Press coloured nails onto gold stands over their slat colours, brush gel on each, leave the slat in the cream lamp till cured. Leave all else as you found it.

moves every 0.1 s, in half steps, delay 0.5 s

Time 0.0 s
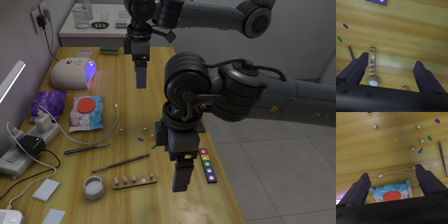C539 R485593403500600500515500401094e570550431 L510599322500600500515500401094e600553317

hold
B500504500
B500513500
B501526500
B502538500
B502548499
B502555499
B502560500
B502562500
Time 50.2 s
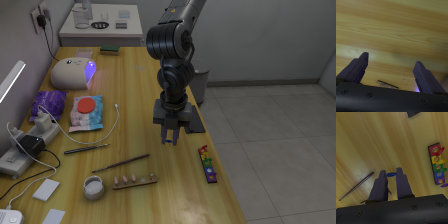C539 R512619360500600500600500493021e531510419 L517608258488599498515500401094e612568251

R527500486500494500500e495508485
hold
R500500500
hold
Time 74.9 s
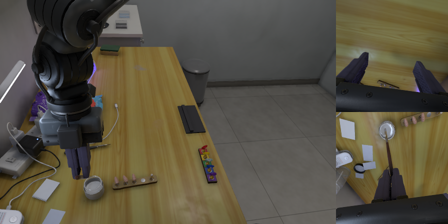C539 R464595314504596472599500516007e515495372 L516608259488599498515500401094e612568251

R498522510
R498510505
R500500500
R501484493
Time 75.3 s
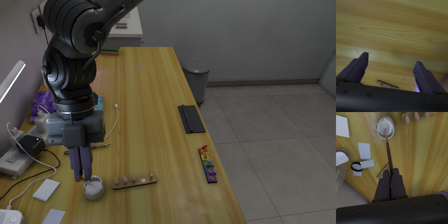C539 R464600315506593463599500516007e515499379 L517607258488599498515500401094e612568251

R502468486
R502454484
R505450491502502499500
R516464502506516499500
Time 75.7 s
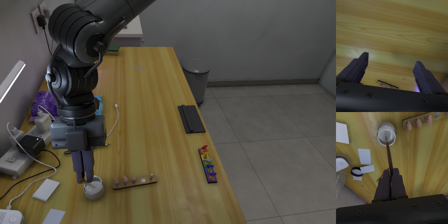C539 R464604317506593463599500516007e516502378 L517607258488599498515500401094e612568251

R534484511509530500500
R554500522513540501500e506494558
R566506530514546498500e510496557
R566508534514550498500e510502548
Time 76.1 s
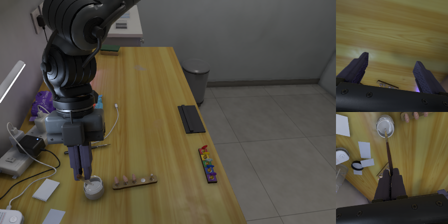C539 R464597314505593463599500515007e515498379 L517607258488599498515500401094e612568251

R564510541515550495500
R565510543515550493500
R564512546516550491500
R562512551515550489500
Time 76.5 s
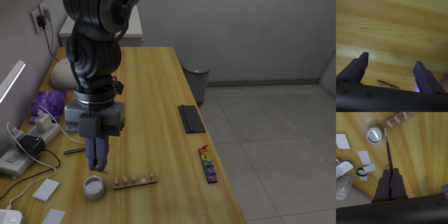C539 R473594317497596471600500490007e516495389 L517608258488599498515500401094e612569251

R561510554513550490500e509506525
R563512562512550488500e511504530
R564512566512550488500
R569510570509550490500
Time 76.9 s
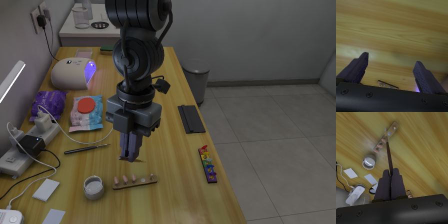C539 R488596327492598484588500453007e518496399 L517608258488599498515500401094e612568251

R572506573504550494500
R579504579500550496500
R579506579500548496500e550500578
R566522569503540483500
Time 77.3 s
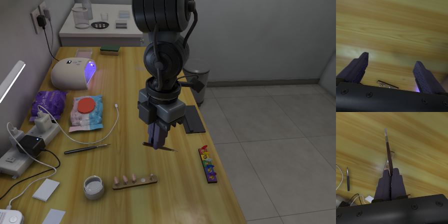C539 R502598340496600497564500423007e521498405 L517607258488599498515500401094e612569251

R545534552506530473500
R523524527504518479500
hold
hold
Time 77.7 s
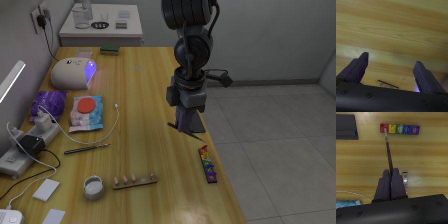C539 R518599356500600500530500405007e528500420 L517607258488599498515500401094e612568251

hold
hold
hold
hold
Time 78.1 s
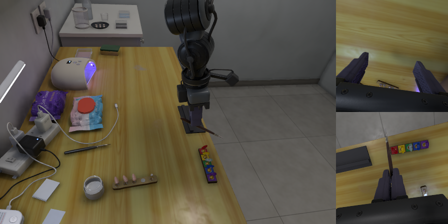C539 R527604366514599501511500401007e534502427 L517607258488599498515500401094e612568251

R497502499
hold
R500500500
hold
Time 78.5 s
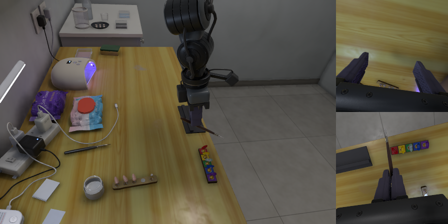C539 R527604366514599502511500401007e534502427 L517607258488599498515500401094e612568251

R495500498
R471504489
R445508481
R433510477
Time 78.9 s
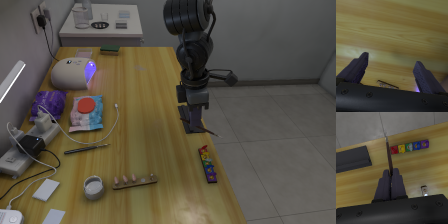C539 R526605366514599501511500401007e534502427 L517607258488599498515500401094e612568251

R440510479
R466510487
R489510496
R498510501
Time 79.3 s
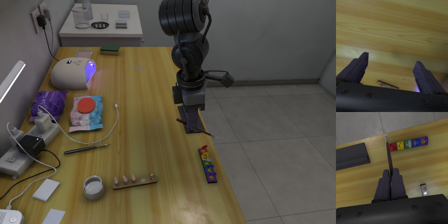C539 R522605364514599501511500401007e533502425 L517608259488599498515500401094e612568251

R498508501
R497504497
R496502495
R496502495e495496494
